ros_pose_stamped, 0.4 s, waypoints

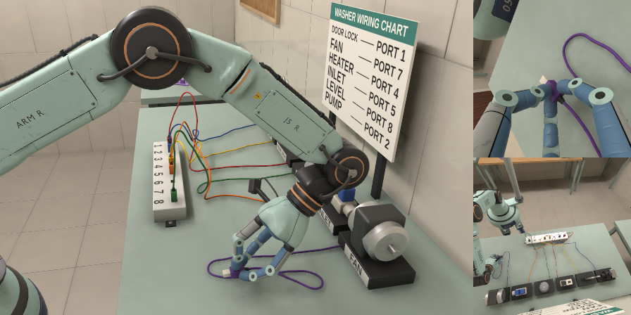R 385 -170 50, -65 18 -74, 71 -22 -67, 12, tips 0 -10 145, 16 6 147, -14 6 147. Base. Camera 107 -636 536, 45 78 -45, 87 -50 0
pose: {position: {x: 0.3855, y: -0.1701, z: 0.0498}, orientation: {x: -0.748, y: -0.557, z: 0.221, w: 0.285}}
gripper: {position: 0.0119}
thumb: {thumb_x: 0.0000, thumb_y: -0.0095, thumb_z: 0.1455}
index: {index_x: 0.0158, index_y: 0.0063, index_z: 0.1471}
middle: {middle_x: -0.0142, middle_y: 0.0056, middle_z: 0.1471}
base: {forward: 0.0000, left: 0.0000, turn_left: 0.000}

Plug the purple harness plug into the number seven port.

pose: {position: {x: 0.3868, y: -0.1577, z: 0.0679}, orientation: {x: -0.754, y: -0.561, z: 0.208, w: 0.269}}
gripper: {position: 0.0000}
thumb: {thumb_x: 0.0000, thumb_y: -0.0015, thumb_z: 0.1410}
index: {index_x: -0.0007, index_y: -0.0007, index_z: 0.1386}
middle: {middle_x: 0.0023, middle_y: -0.0014, middle_z: 0.1386}
